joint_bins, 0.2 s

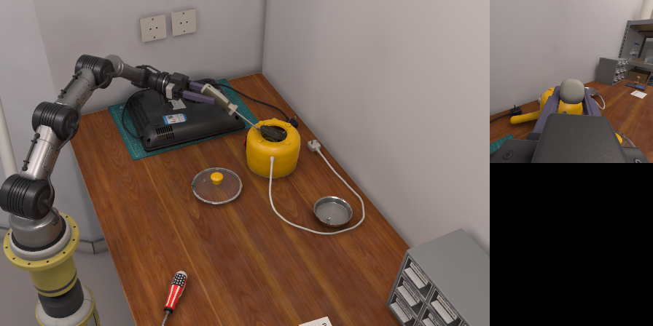R joints -47 57 17 56 -88 92 132, 561 255 967, 70 -71 -1, -71 -70 0, 33. Camera 56 -957 1934, 33 65 -69, 90 -42 3

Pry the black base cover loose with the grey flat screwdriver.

128 128 128 128 128 128 128 1
